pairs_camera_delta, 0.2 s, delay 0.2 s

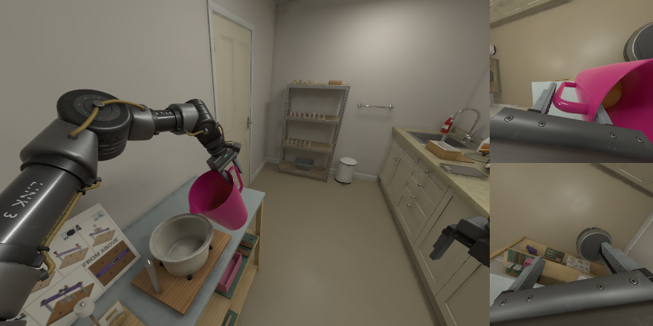R 446 234 353, 0 89 45, 20 45 -87, 110. L -39 51 693, 41 75 53, -59 65 -47, 56. Base. Head 11 27. Camera 756, 0 -89 -45

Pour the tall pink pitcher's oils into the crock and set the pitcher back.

R: position x=+0 y=+0 z=-1 | L: position x=+24 y=+15 z=+3 rotation rx=+3.0 ry=+20.8 rz=+7.0 grip=-9 | base forward=+0 left=+0 turn_left=+0.0
